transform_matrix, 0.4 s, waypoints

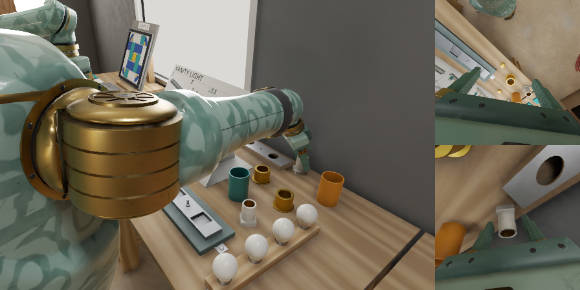R 699 -379 839, 20 -34 -92, 87 49 0, 60. L 441 241 1028, 0 0 -100, 0 100 0, 110. Base. Camera -101 -407 1298, 82 33 -48, 38 -92 2
right matrix: -0.448 0.872 0.198 0.699 0.801 0.490 -0.344 -0.379 -0.397 0.005 -0.918 0.839; gripper: 0.060
left matrix: -1.000 -0.001 -0.001 0.441 -0.001 1.000 0.000 0.241 0.001 0.000 -1.000 1.028; gripper: 0.110
base: 0.000 0.000 0.000

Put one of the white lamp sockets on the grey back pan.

right matrix: -0.448 0.872 0.197 0.699 0.802 0.489 -0.344 -0.379 -0.396 0.004 -0.918 0.835; gripper: 0.000
left matrix: -1.000 -0.001 0.000 0.440 -0.001 1.000 0.000 0.241 0.000 0.000 -1.000 1.028
